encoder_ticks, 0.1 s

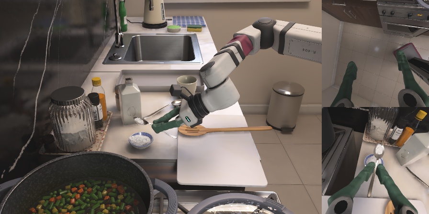R joints -15 92 101 -149 56 85, 393 -611 76, 51 -66 -55, -79 -62 0, 5. L joints 42 120 121 -57 89 20, 291 286 330, 41 0 -91, -29 -95 -13, 100. Torso joints 765. Camera 857 -92 542, -58 -64 -50, -73 68 -1
1875,3098,3197,350,2684,3021,5,2520,3414,3427,1394,3064,2279,100,765

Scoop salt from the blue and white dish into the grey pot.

1893,3140,3192,428,2670,2980,0,2522,3410,3426,1392,3068,2280,100,765
